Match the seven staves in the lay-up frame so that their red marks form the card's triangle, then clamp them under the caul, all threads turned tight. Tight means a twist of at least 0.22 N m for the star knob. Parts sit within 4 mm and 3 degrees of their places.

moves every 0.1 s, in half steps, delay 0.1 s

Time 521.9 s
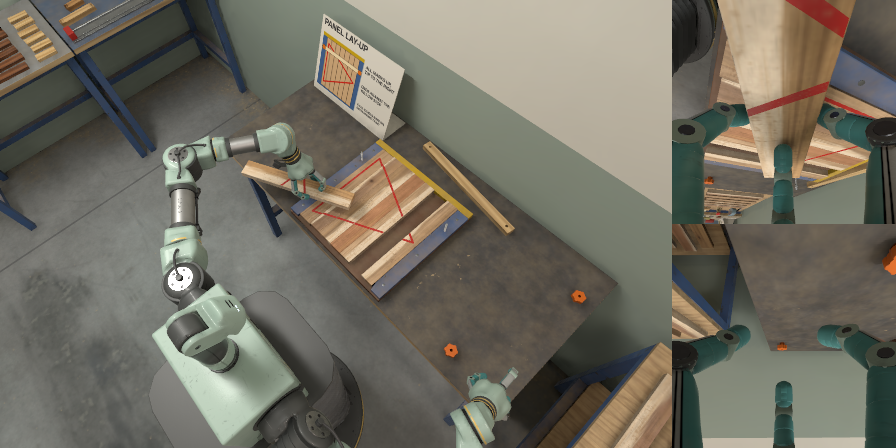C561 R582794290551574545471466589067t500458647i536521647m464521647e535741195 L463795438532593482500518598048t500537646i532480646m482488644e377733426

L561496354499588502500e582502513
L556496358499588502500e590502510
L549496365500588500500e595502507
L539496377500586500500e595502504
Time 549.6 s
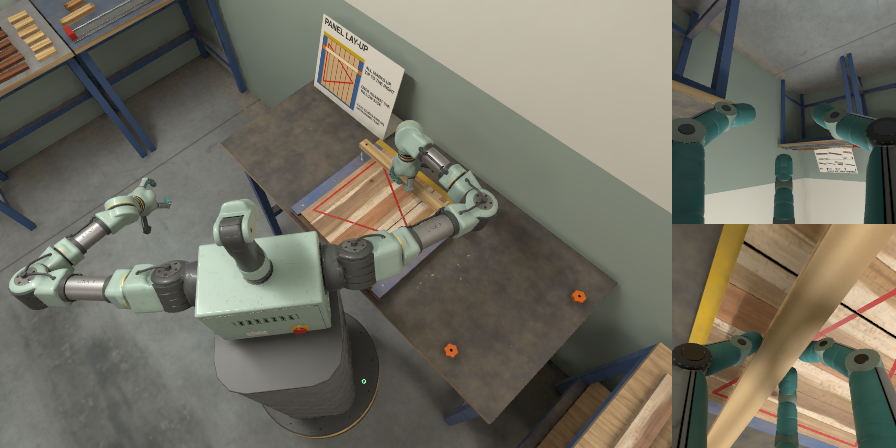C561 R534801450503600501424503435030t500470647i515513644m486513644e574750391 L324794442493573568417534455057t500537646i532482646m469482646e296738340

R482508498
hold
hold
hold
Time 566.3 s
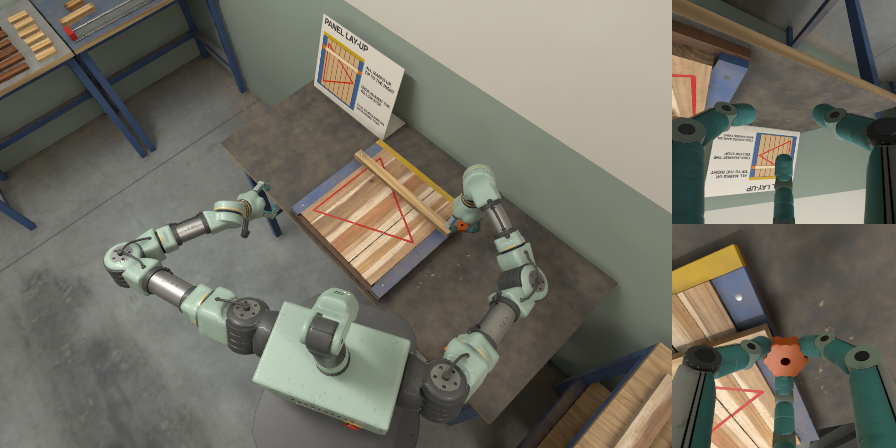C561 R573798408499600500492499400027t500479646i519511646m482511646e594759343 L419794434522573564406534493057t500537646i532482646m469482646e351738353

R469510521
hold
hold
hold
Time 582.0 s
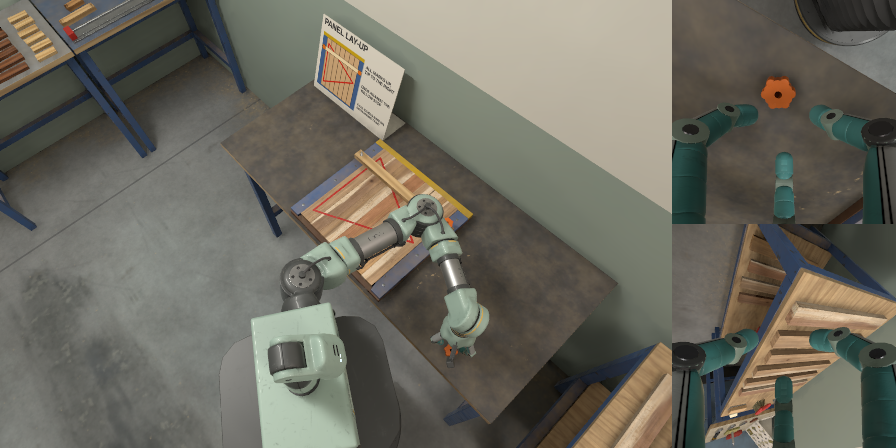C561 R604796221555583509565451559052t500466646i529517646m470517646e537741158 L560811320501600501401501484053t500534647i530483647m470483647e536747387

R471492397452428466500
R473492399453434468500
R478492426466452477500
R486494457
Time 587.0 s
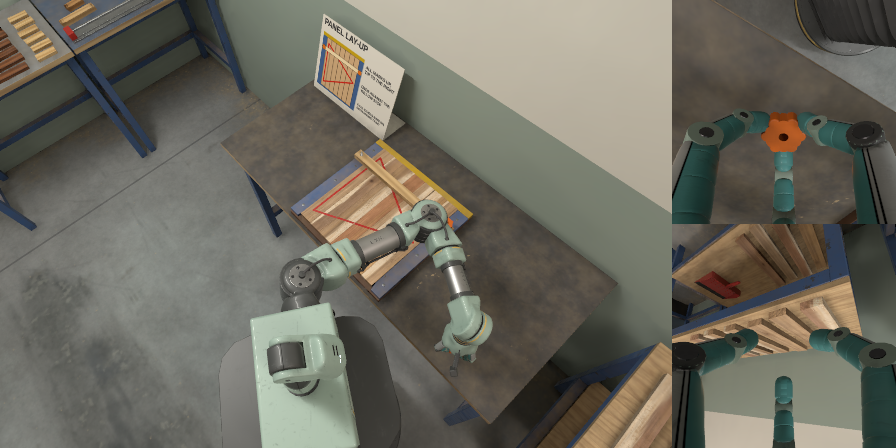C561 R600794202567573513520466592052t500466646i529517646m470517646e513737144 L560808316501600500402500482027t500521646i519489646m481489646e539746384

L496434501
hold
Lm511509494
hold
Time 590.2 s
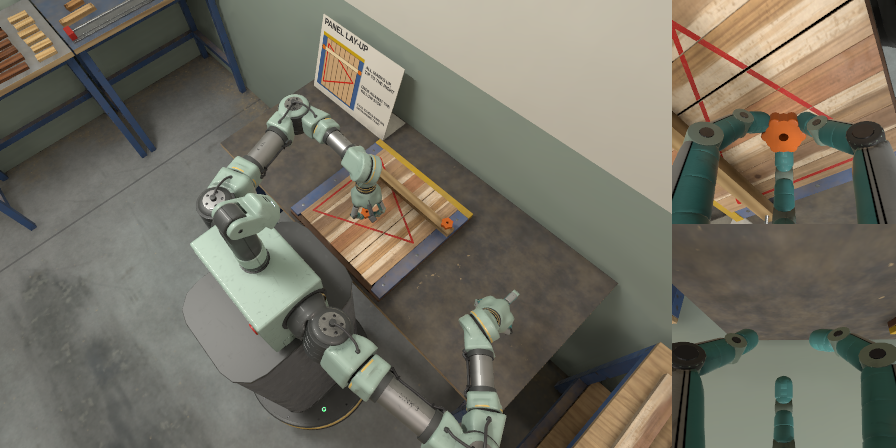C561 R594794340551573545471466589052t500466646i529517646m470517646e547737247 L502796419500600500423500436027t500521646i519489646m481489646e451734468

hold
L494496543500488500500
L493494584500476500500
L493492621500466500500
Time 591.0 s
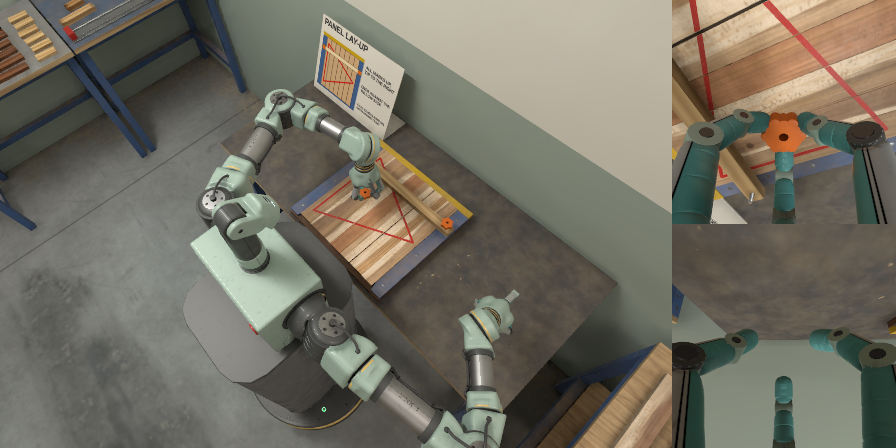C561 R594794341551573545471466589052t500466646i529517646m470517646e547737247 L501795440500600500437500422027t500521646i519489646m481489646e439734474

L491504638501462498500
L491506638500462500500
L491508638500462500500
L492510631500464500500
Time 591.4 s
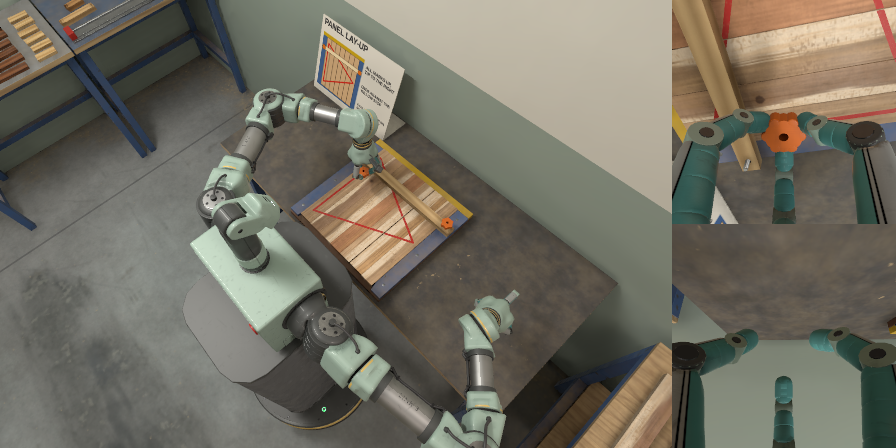C561 R594794340551573545471466589052t500466646i529517646m470517646e547737247 L500796464500600500457500410027t500521646i519489646m480489646e430736477

L493514621501468498500i489507495m512510494
L492518607503470500500t500488495i487508494m514511493
L492520591503474500500t500486494i485509492m516511491
L493516563i484510492m517512491
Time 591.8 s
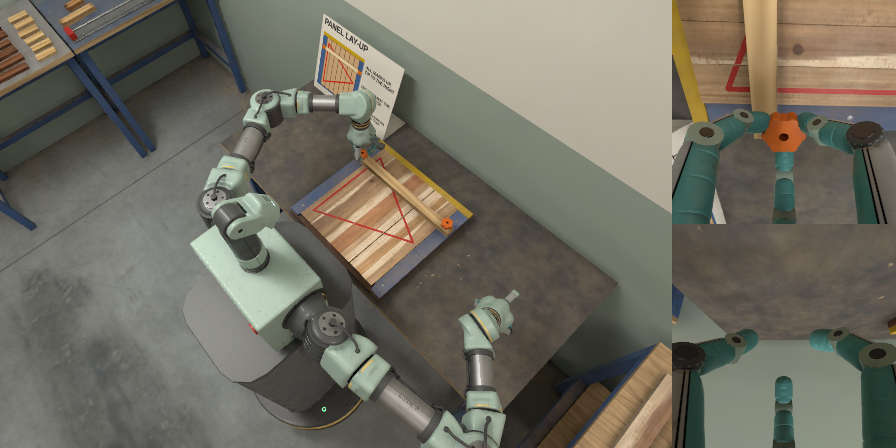C561 R594794340551573544471466590052t500466646i529517646m470517646e547737247 L500799483500600499474499403027t500521646i519489646m480489646e429737477

Lt500490495i490507495m511508494
L497502513501496498500t500490496
hold
hold
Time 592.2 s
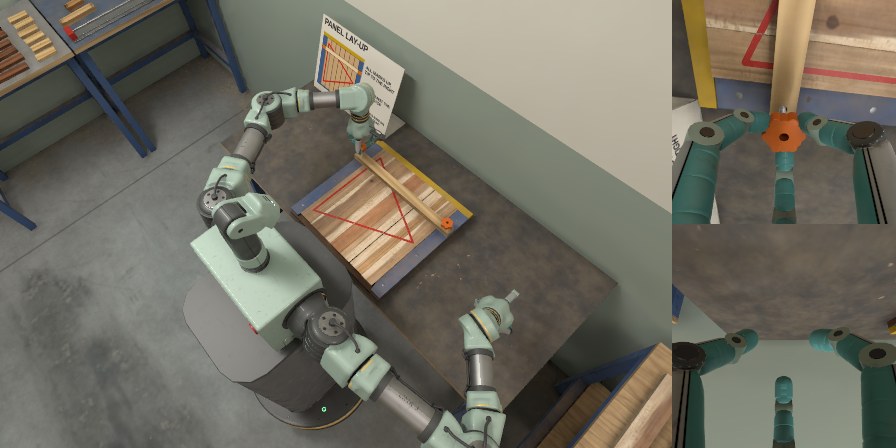C561 R594794341551573544471466590052t500466646i529517646m470517646e547737247 L499801489500600500479500402027t500521646i519490646m480489646e429738477

hold
L497502500
L497508500
L498512499
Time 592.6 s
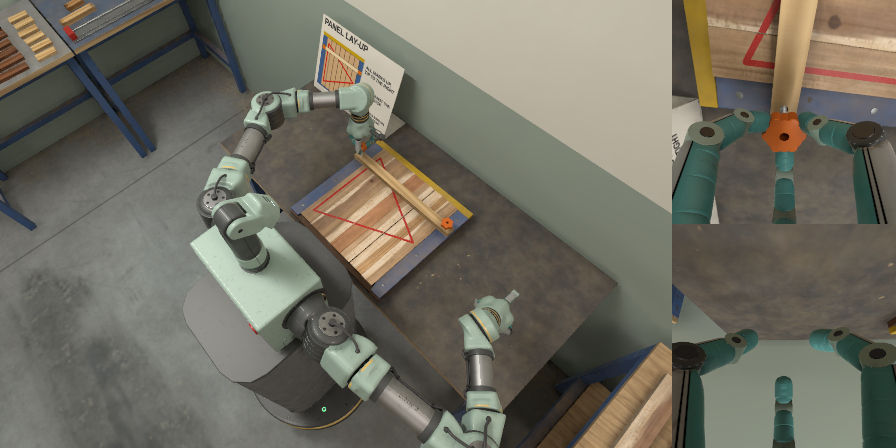C561 R594794340551573544471466589052t500466646i529517646m470517646e547737247 L499801489500600500480500402027t500522646i519490646m481489646e429739477

L498512499
L498510499
L497508500
L497508500
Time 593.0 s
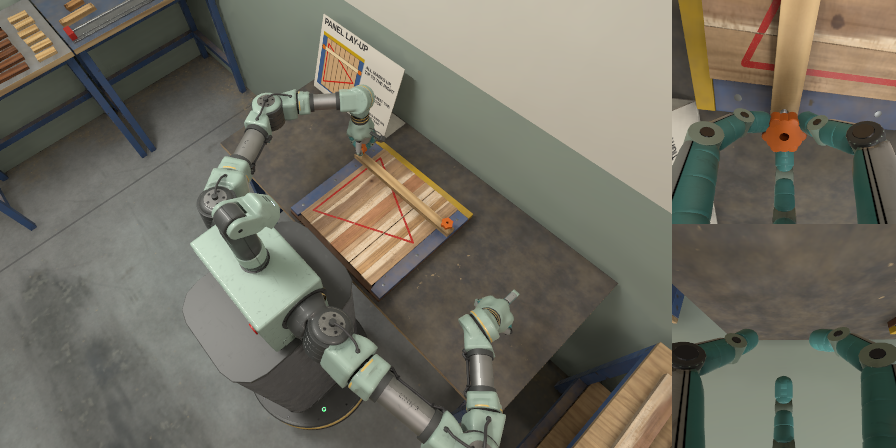C561 R594794340551573544471466589052t500466646i529517646m470517646e547737247 L499803489500600500480500402027t500522646i519490646m481489646e430740477

L496506499
L497504497
hold
hold
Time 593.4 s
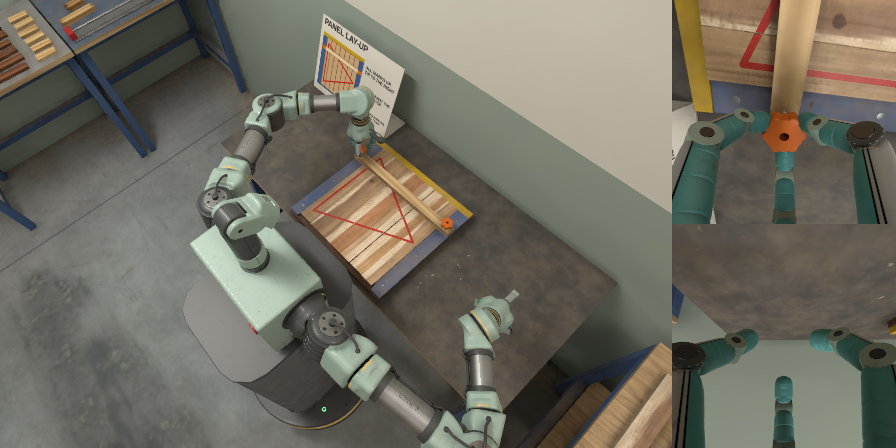C561 R594794340551573544471466589052t500466646i529517646m470517646e547737247 L499804489500600500480500402027t500522646i519490646m481489646e429741477

L497498500
hold
hold
L498506499499500502500
L498514499499508502500
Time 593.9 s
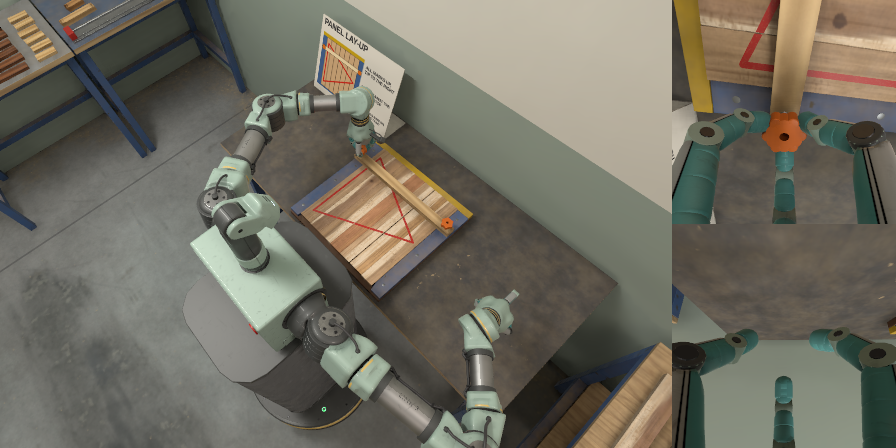C561 R594794340551573544471466589052t500466646i529517646m470517646e547737247 L499805489500600500480500402027t500522646i519490646m481489646e429741477

L498514499499544502500
L498508499500586500500
L498502499498620499500
L497498497498638499500t500488494i489508494m513510493
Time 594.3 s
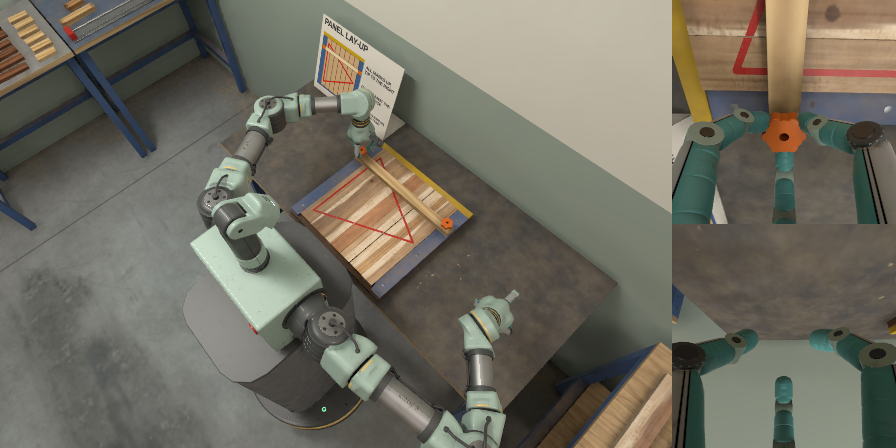C561 R594794341551573544471466590052t500466646i529517646m470517646e547737247 L499807489499600500463500407027t500521646i519489646m480489646e430743476

L497498497500644500500t500489496i491507496m512509495
L497498497500646500500t500488495i489508495m514510494
L498498499500646500500t500490496i491507496m512508495
L498498499500646500500t499488495i489509495m514509493
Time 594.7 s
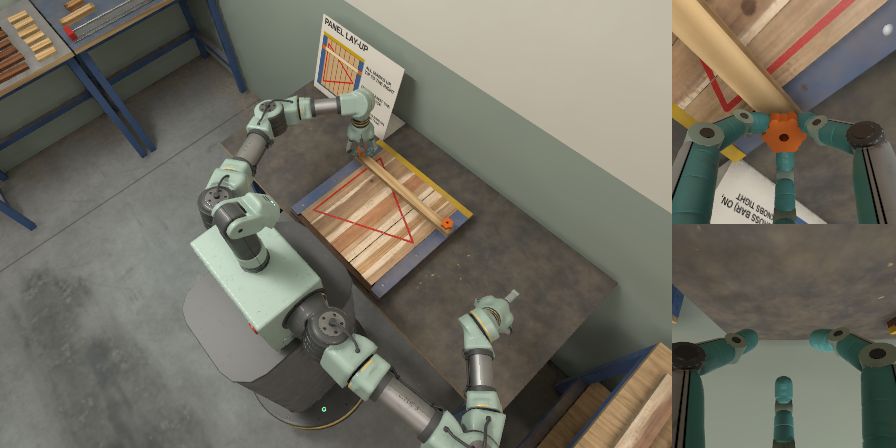C561 R594794341551573544471466589052t500466646i529517646m470517646e547737247 L499807489499600500410499457027t500521646i518489646m480490646e430746476

L498498499500646500500t499487493i488510493m516510491
L498498499500646500500t499485493i486511492m518511490e508532491
L498498499500646500500
L497498497500646500500
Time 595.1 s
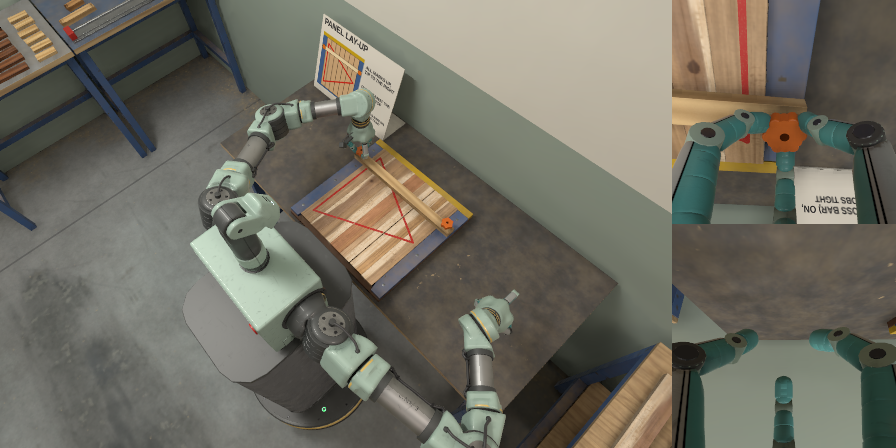C561 R594794340551573544471466590052t500466646i529517646m470517646e547737247 L499807489499600500406499533027t500521646i518490646m480490646e430750475

L497498497500646500500t499485493m517510491
L497498497500646500500
L497498497500646500500
L498498499500646500500
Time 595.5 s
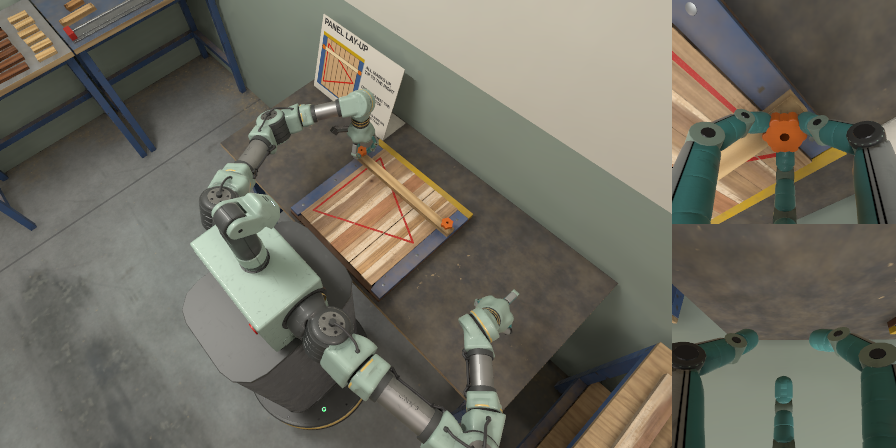C561 R594794341551573544471466590052t500466646i529517646m470517646e547737247 L499807489500600500457499590027t500521646i518490646m480490646e431754474

L498498499500646500500
L498498499500646500500
L498498499500646500500e512530486
L498498499500646500500
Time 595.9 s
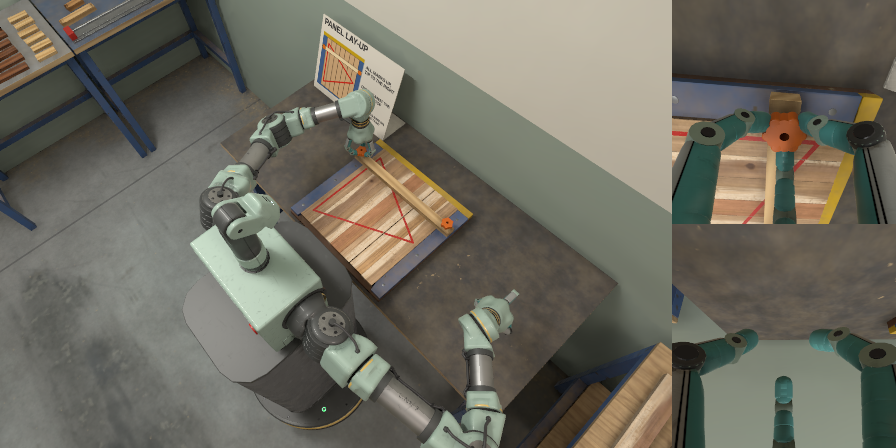C561 R594794341551573544471466589052t500466646i529517646m470517646e547737247 L499807489500600500533500594027t500521646i518490646m481490646e431758473

L498498499500646500500
L498498499500646500500
L498498499500646500500
L497498497498646499500
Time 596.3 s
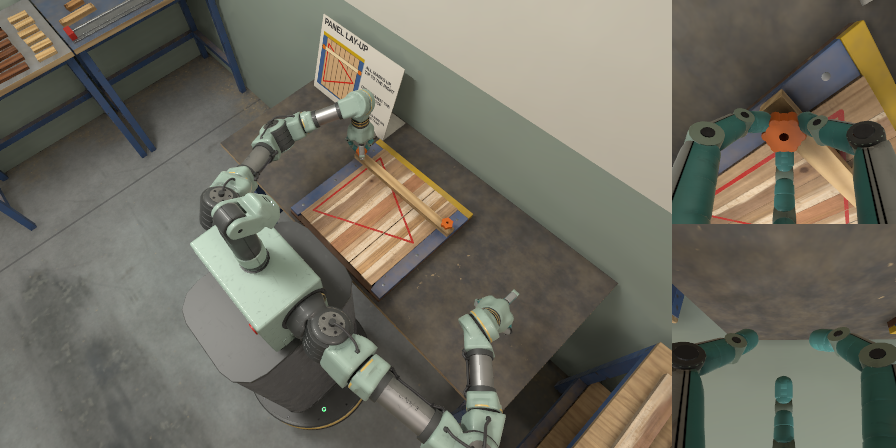C561 R594794340551573544471466589052t500466646i529517646m470517646e547737247 L499807489500600500590500543027t500521646i519490646m481490646e432762471

L498498499498646499500e519528482
L500498497500640500500
L500498497500604500500
hold
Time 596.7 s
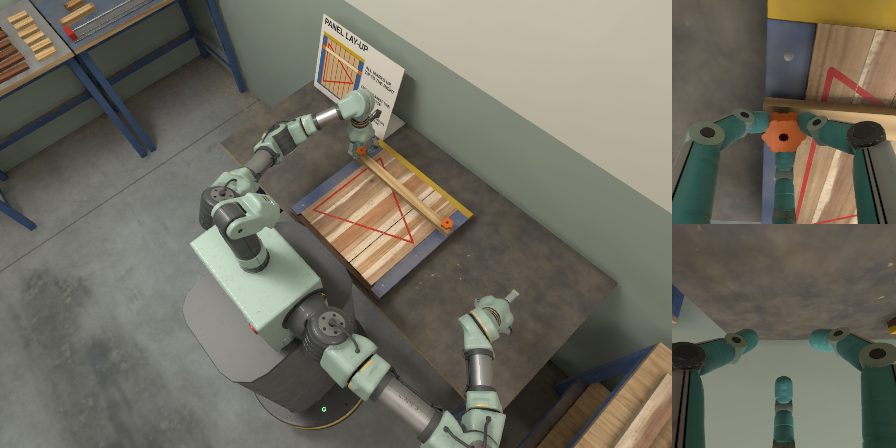C561 R594794341551573544471466589052t500466646i529517646m470517646e547737247 L499807489500600500591500459027t500521646i519489646m481489646e434767469

hold
hold
hold
hold
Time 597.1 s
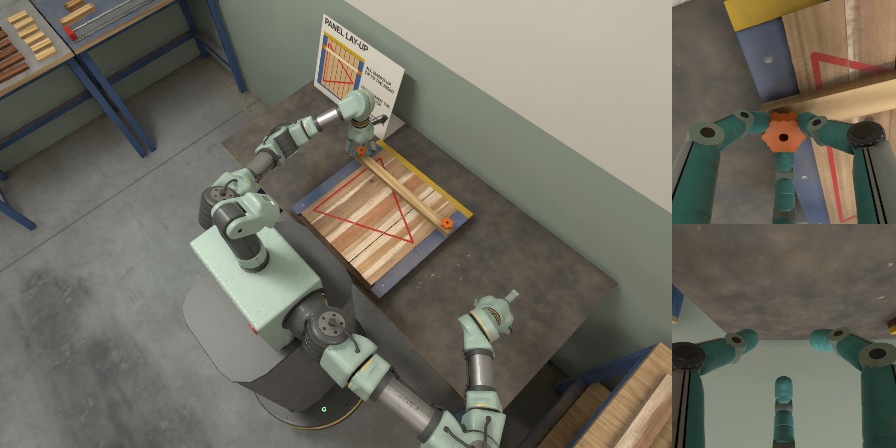C561 R594794341551573544471466589052t500466646i529517646m470517646e547737247 L499807489500600500583500444027t500521646i519489646m481489646e435767468

R490498523492470501500i501500500m499501500 L497498497500498500500t499489495i489508494m513509494
R481500550483438501500 L497498497500494500500t500496498i496503498m504503498
R474500573475410502500 L497498497500492500500t500501500i501500500m499500500
R471498586472398502500 L498498499500490500500t500502500i501499500m498499500
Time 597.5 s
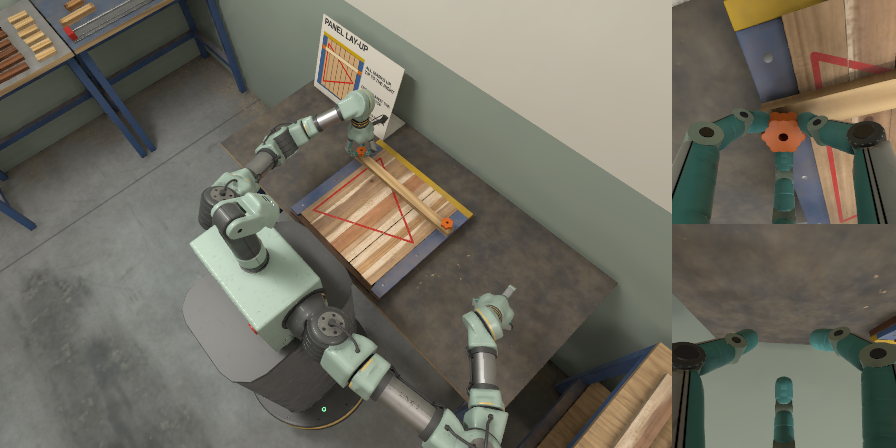C561 R592795344543576549456470585053t500466647i530517646m470518646e548737248 L499807489500600500583500444028t500521646i519489646m480489646e435767468

R470496593470390503500 L498498499500490500500t500503500i502499500m497499500
R466496600470384503500 L498498499500490500500t500504500i503498500m496499500
R463496603470378503500 L497496500500470500500t500511500i510494500m490495500
R459496608469376502500 L497496500500430500500i510494500m492495500
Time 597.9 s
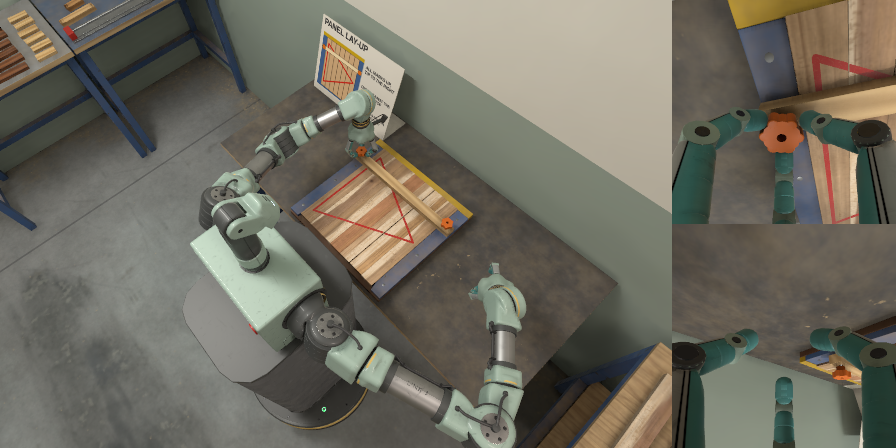C561 R587796359511585551416481551054t500466647i530517646m469518646e556739260 L500807489500600500586500449036t500525646i522487646m477487646e435767468

R458498609470374498500 L494496500501390498500t500508500i507496500
R455500609473376492500e551500688 L496498499501364498500
R456500608478376486500e537494692 L494498500501352498500t500501501
R455502607481378479500e521496683 L496496499498348499500
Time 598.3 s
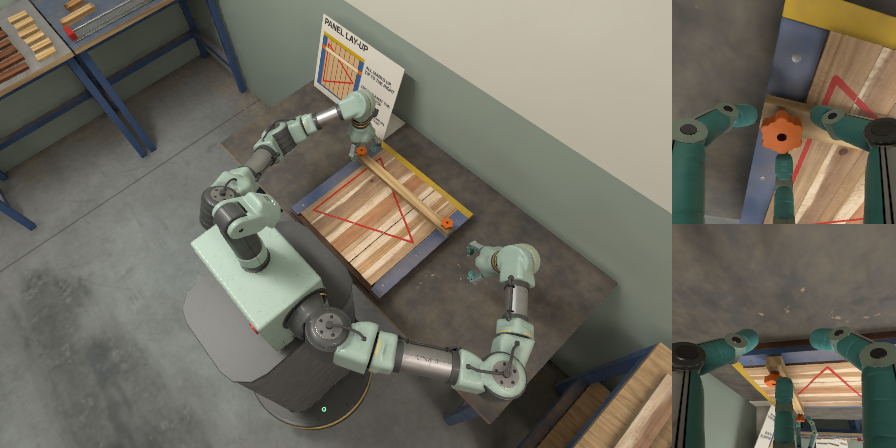C561 R581796375483592534402485490054t500466647i530517646m469518646e566740285 L500807489500600500600500502054t500535646i531482646m470483646e433764470

R456504605487378473500 L496496499498346499500
R456506605491378468500 L497496497498346499500
R456506605494378468500 L497496497500346500500
R455506604495378466500 L498496499500346500500e505480504
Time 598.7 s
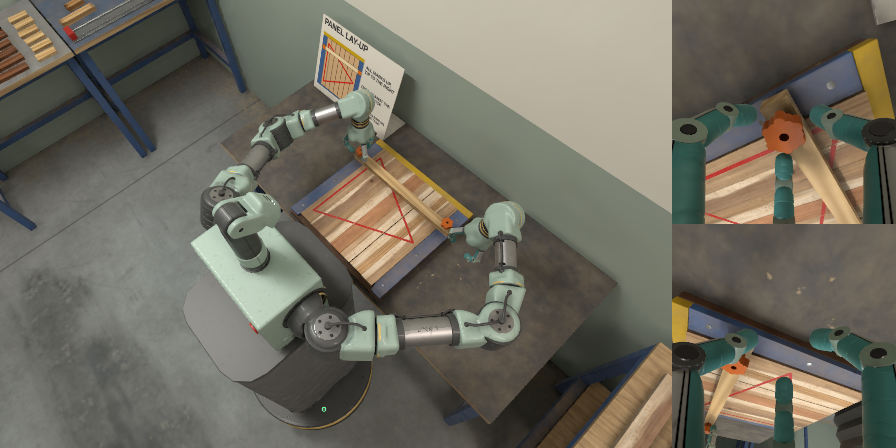C561 R574798393481598512433496426054t500466647i530517646m469518646e568740317 L499807489500600500559500581054t500535647i531482646m470482646e431759473

R455506604495378466500 L498496499500346500500
R453506602496376465500 L498496499500346500500
R461506588497394470500 L498496499500346500500
R471504557497428479500 L497498497500346500500
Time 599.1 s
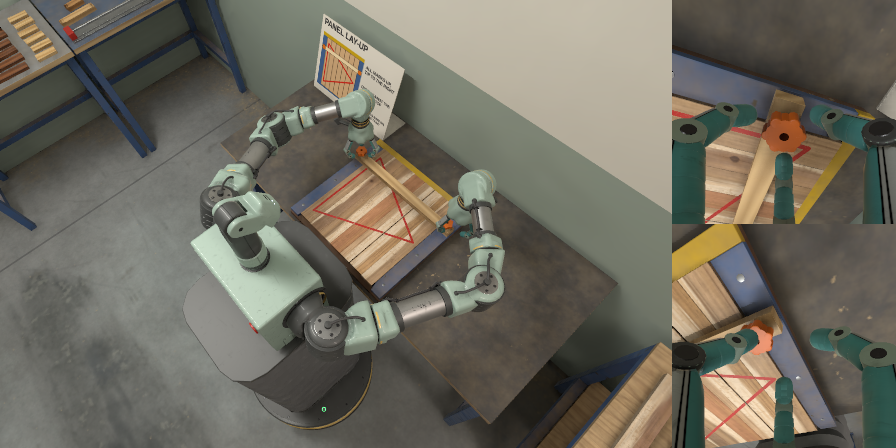C561 R568799408493600502485501401054t500466647i530517646m469518646e564741334 L499807489500600500490500599054t500535647i531482646m470482646e431757473

L498496496500346500500
R495498506 L498496496500348500500
L501494496500348500500
L500496497500346500500
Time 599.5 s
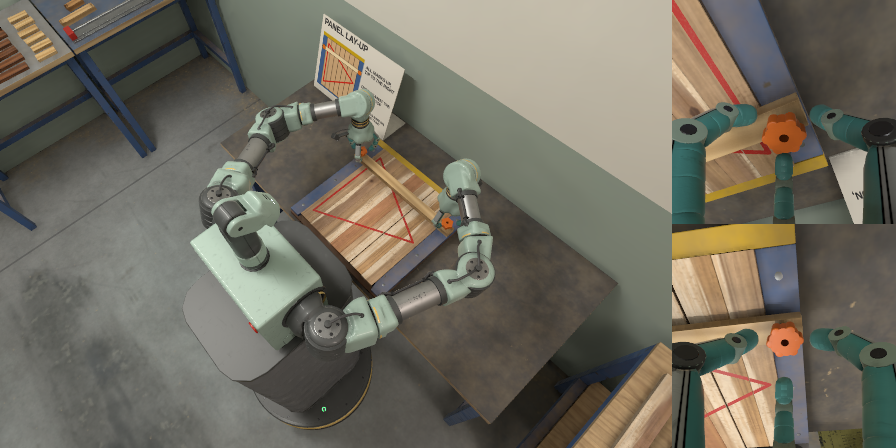C561 R566800413500600500508500400054t500466647i530517646m469518646e561743342 L499807489500600500414500552054t500535647i531482646m470482646e430751475

L500496497500346500500
L498498499500346500500
L498496499500346500500
L497496497500346500500
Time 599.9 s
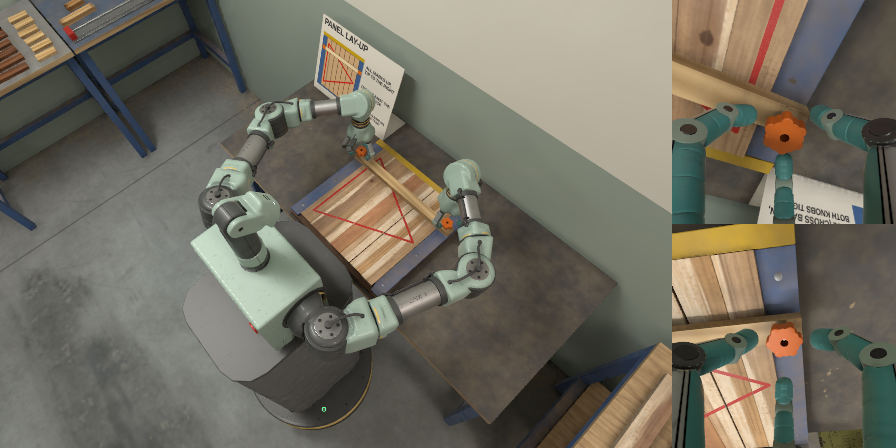C561 R566800413500600500508500400054t500466647i530517646m469518646e561743342 L499807489499600500404499472054t500535647i531482646m470482646e430747476

L498496496500346500500
L498496496500346500500
L500496497500348500500
L498496499500348500500e508486499
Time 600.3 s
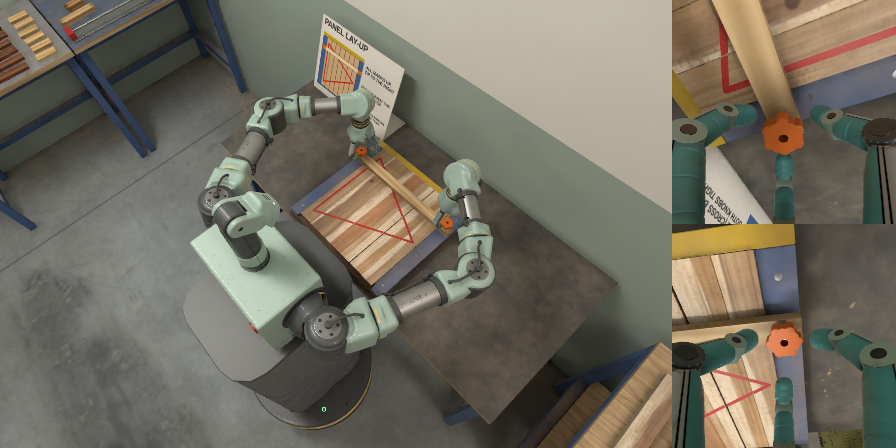C561 R566800413500600500508500400054t500466647i530517646m469518646e561743342 L499807489499600500447499415054t500535647i531482646m470482646e430744476

L498496499500346500500
L498496499500346500500
L497496497500346500500
L498496496500346500500
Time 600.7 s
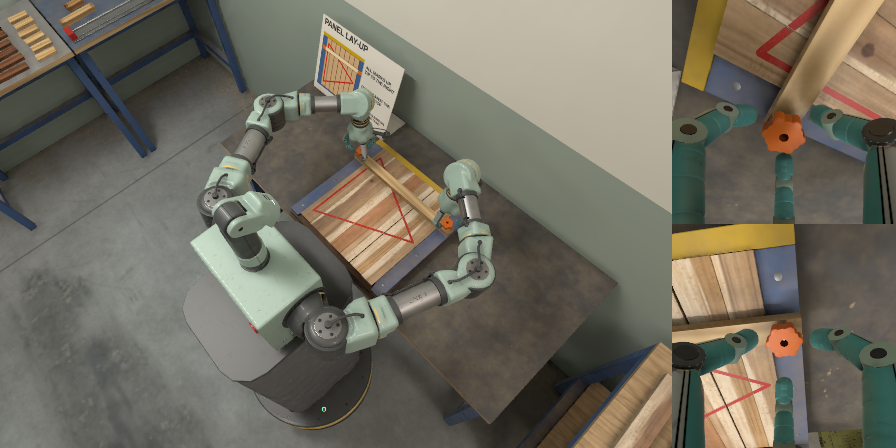C561 R566800413500600500508500400054t500466647i530517646m469518646e561743342 L499807489500600499536499407054t500535647i531482646m470482646e430740477

L498496496500368500500
L498498496500410500500
hold
hold
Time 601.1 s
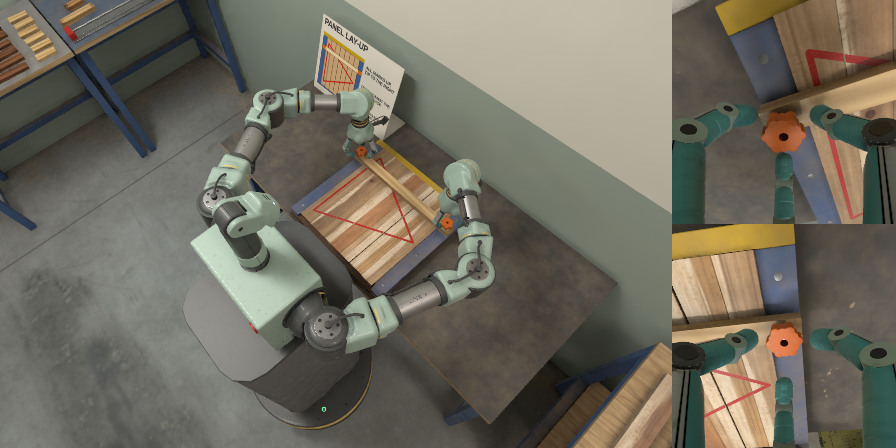C561 R566800413500600500508500400054t500466647i530517646m469518646e561743342 L499807489500600499580499440054t500535647i531482646m470482646e430737477

hold
L498496499
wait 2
L500496497
R501498496
L501496496
hold
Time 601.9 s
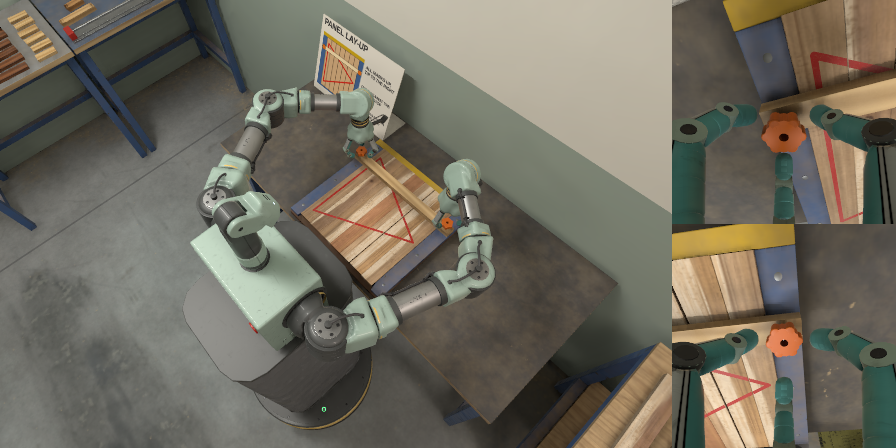C561 R566800413500600500508500400054t500466647i530517646m469518646e561743342 L499807489500600499582499443054t500535647i531482646m470482646e430737477

hold
L498496496
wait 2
R498512499502482501500 L496494499503500500500
R498526499502466501500 L496492499
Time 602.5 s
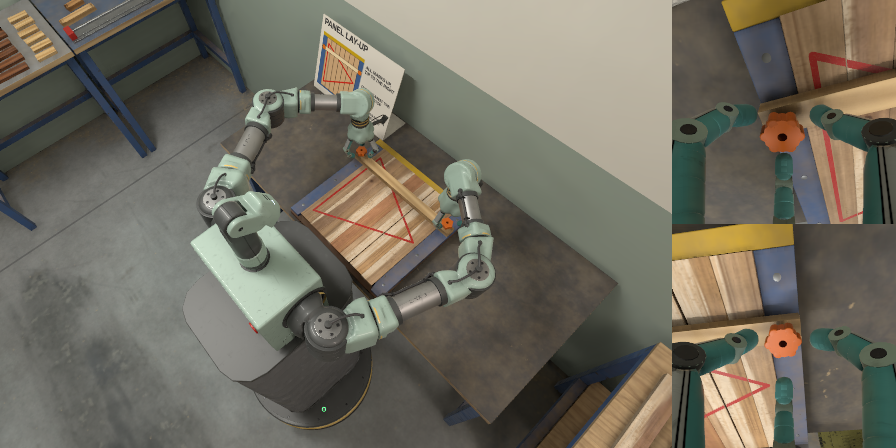C561 R566800413500600500508500400054t500466647i530517646m469518646e561743342 L499807489500600499582499443054t500535647i531482646m470482646e430737477

R496538499502466501500
R497536497
R497524497501490498500 L498496499502500501500
hold
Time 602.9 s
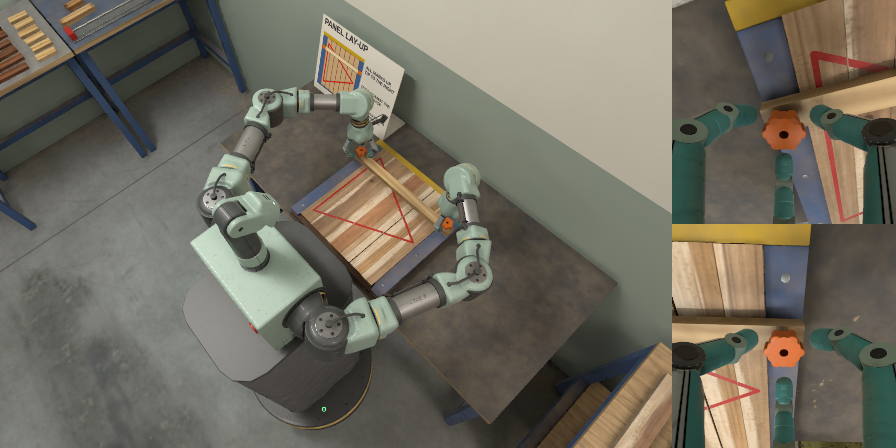C561 R566805413499600500523500403054t500466647i530517646m469518646e560747342 L499807489500600500582500443054t500535647i531482646m470482646e430736477

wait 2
R500498497
hold
Rt500504500i497499500m503498500 Lt500495500i497502501m503502501
R498498499500502500500t500512500i490495500m510494500 L500496497500502500500t500488500i490506501m510506501
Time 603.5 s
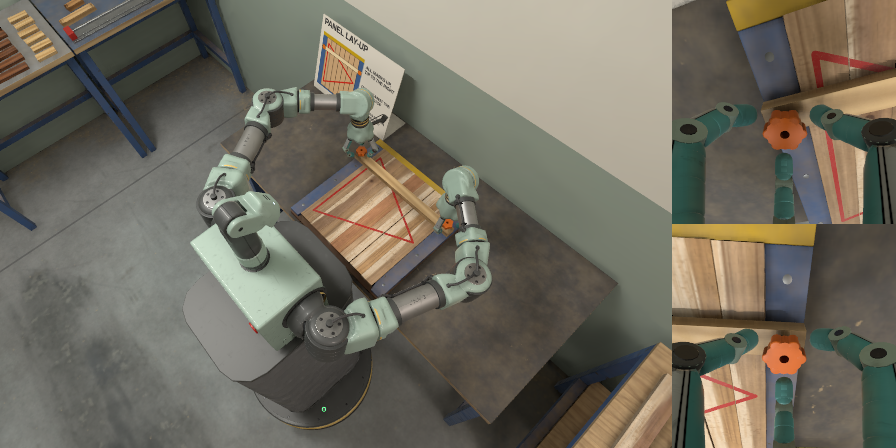C561 R566806413500600501524501403054t500466647i530517646m469518646e560749342 L499806490500600501582500443054t500535647i531482646m470482646e430736477

R498498499500506500500t500512500 L498496496500506500500t500488500i490506500m510506500
R497496497500508500500t500511500i490494500m510494500 L498496496500508500500t500489500i489506500m511506500
R498496496500510500500t500505500i496498500m504498500 L497498497500510500500i494503500m505503500
R498496496500510500500t500500499i499499500m504498500 L497498497500510500500t500500499i495503500m504503500
